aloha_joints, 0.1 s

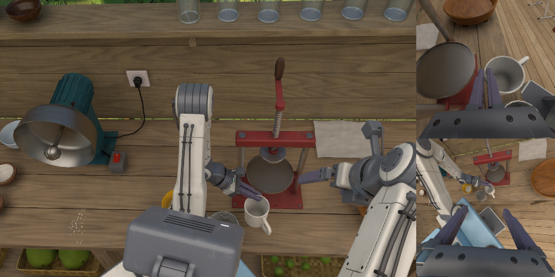R joints -20 -16 89 25 90 163, 504 6 649, 10 48 -87, 67 -68 -30, 80. L joints 47 45 142 95 48 -9, 587 246 169, 54 -52 -67, -70 -72 0, 6. Torso joints 875. Camera 116 -162 1292, 35 50 -79, 78 -62 -5
[0.813, 0.779, 2.479, 1.662, 0.846, -0.159, 0.08, -0.354, -0.276, 1.548, 0.432, 1.578, 2.851, 1.00, 0.875]

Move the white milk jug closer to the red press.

[0.797, 0.923, 2.442, 1.781, 0.865, -0.288, 0.00, -0.353, -0.276, 1.548, 0.433, 1.578, 2.850, 1.00, 0.875]
